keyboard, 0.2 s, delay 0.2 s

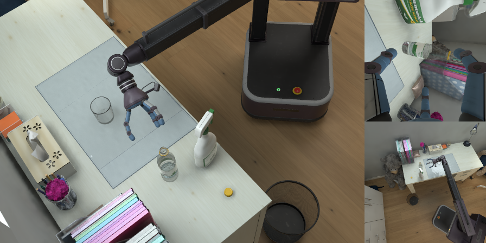R -227 1365 750, 43 48 -76, -23 -76 -61, 126, tips 0 -71 147, 62 36 147, -61 36 146. Camera 2296, -7 87 49, 100 8 0

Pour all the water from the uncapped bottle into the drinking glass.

> f20
